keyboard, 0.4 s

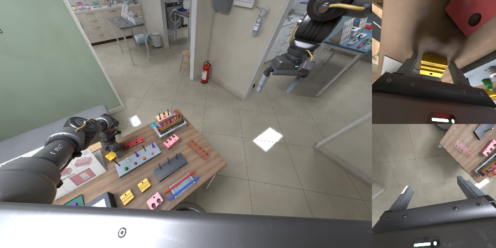R 358 305 420, 0 100 0, -100 0 4, 110. L -502 802 373, -15 96 -25, 86 0 -52, 78. Base. Camera 1621, 0 78 62, 100 0 0

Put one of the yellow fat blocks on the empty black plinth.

L> x27
